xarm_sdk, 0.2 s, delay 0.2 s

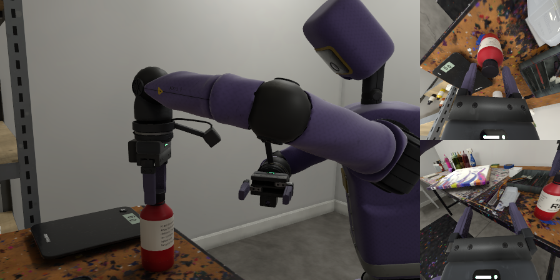R 271 143 118, 9 100 0, 100 -9 0, 68. L 451 213 135, 0 0 -100, -3 100 0, 47. Camera 236 789 338, 20 -96 -18, -98 -20 0
right.set_servo_cartesian([271.2, 143.5, 118.0, 58.7, -90.0, -153.8])
right.set_gripper_position(844)
left.set_servo_cartesian([450.9, 212.5, 135.4, 180.0, -0.2, -178.2])
left.set_gripper_position(585)

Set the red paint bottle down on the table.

right.set_servo_cartesian([271.1, 143.5, 118.0, 86.4, -90.0, -181.5])
right.set_gripper_position(850)
left.set_servo_cartesian([450.7, 212.7, 138.0, 179.9, -0.3, -178.2])
left.set_gripper_position(606)
